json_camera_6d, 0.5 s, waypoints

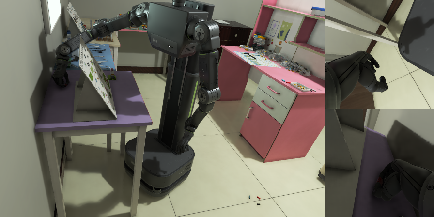R -547 -123 1239, 12 88 47, -17 48 -86, 6, tips 15 25 90, 15 50 91, 6 37 60, -9 34 54, -18 33 49. L 130 283 1388, 16 96 21, 84 -25 47, 16, tips 14 -20 91, 14 -60 92, 6 -37 62, -8 -34 55, -18 -33 50. Base. Camera 1361, 13 -85 -51
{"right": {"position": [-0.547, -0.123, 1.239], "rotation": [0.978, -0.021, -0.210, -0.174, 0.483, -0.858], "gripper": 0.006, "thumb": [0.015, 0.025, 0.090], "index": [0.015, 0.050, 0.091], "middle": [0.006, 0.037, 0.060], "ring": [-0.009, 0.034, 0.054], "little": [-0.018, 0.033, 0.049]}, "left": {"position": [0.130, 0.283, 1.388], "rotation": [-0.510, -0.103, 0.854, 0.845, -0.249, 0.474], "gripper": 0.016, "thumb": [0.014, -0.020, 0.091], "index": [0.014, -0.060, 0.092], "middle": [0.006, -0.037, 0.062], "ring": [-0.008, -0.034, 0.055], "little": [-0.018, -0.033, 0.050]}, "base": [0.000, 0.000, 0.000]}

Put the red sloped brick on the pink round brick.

{"right": {"position": [-0.541, -0.160, 1.212], "rotation": [0.974, -0.013, -0.225, -0.192, 0.480, -0.856], "gripper": 0.000, "thumb": [0.015, 0.029, 0.089], "index": [0.016, 0.045, 0.090], "middle": [0.006, 0.037, 0.056], "ring": [-0.009, 0.034, 0.051], "little": [-0.017, 0.033, 0.045]}, "left": {"position": [0.130, 0.283, 1.388], "rotation": [-0.510, -0.103, 0.854, 0.844, -0.249, 0.474], "gripper": 0.016, "thumb": [0.014, -0.019, 0.091], "index": [0.014, -0.059, 0.092], "middle": [0.006, -0.036, 0.061], "ring": [-0.008, -0.034, 0.056], "little": [-0.018, -0.033, 0.050]}, "base": [0.000, 0.000, 0.000]}
